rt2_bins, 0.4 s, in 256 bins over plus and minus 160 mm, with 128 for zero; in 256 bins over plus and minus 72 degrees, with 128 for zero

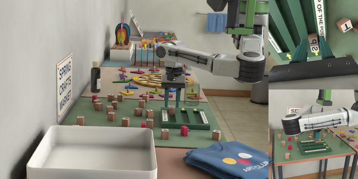R 647 137 58, 0 0 -100, 100 -2 0, 35. Base. Camera 769 1767 508, 2 -97 -24, -100 -3 3

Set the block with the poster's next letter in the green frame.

0 161 127 132 128 128 147 161 128 128 128
